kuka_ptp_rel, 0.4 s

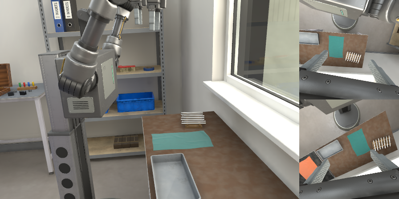R joints 153 8 -129 76 80 112 -46, 373 -71 577, -7 2 -100, 11 99 1, 110. L joints 165 22 -123 95 78 115 -47, 277 151 606, 0 0 -100, 0 100 0, 110. Torso joints 703. Base. Camera 447 -1153 581, -10 95 -29, 99 9 -5

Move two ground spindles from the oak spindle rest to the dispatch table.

R: PTP_REL {A1 -3.94, A2 1.62, A3 1.49, A4 3.41, A5 -15.58, A6 -9.35, A7 12.47}
L: PTP_REL {A1 0.07, A2 0.02, A3 0.01, A4 0.08, A5 0.06, A6 -0.04, A7 0.09}
